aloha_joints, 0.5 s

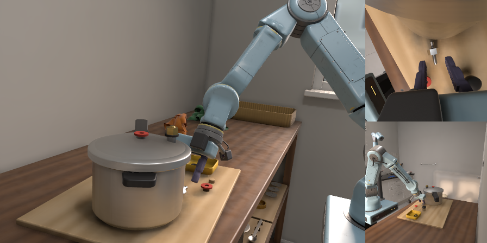R joints 25 38 52 124 -14 18 -62, 473 193 57, 9 49 -87, 99 -15 2, 36. Torso joints 488. Camera 220 852 335, 40 -89 -21, -90 -42 8
[0.436, 0.666, 0.899, 2.170, -0.242, 0.312, -1.074, 0.49, 0.488]

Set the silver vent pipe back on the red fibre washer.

[0.375, 0.712, 0.851, 2.162, -0.243, 0.256, -1.049, 0.49, 0.488]
